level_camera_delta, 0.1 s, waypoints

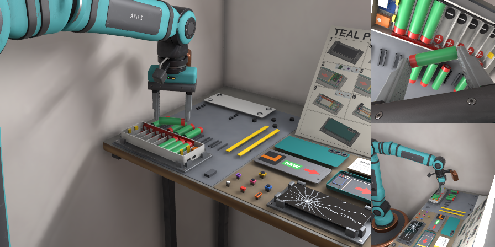R -42 448 1034, -4 100 4, -99 -5 9, 64. Camera 1337, -1 41 91, 100 2 0

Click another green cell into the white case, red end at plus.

R479500485499417494492
